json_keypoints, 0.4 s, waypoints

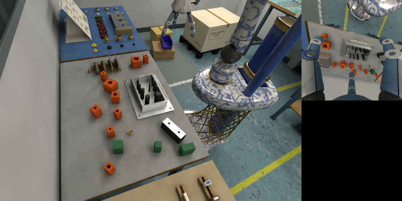R 396 -3 332, 0 0 -100, 0 100 0, 142, tips 0 -82 147, 71 41 147, -71 41 147. Base. Camera 595 756 705, -9 -64 -77, -100 6 7
{"arm": {"points": [395.7, -3.5, 451.8, 395.8, -84.5, 331.8, 395.7, 77.6, 331.8], "thumb": [0.0, -81.8, 146.7], "index": [70.7, 40.8, 146.7], "middle": [-70.7, 40.8, 146.8]}, "base": [0.0, 0.0, 0.000]}

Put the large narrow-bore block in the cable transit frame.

{"arm": {"points": [395.9, -3.1, 451.8, 396.0, -84.2, 331.8, 395.9, 77.9, 331.7]}, "base": [74.2, 17.4, 0.166]}
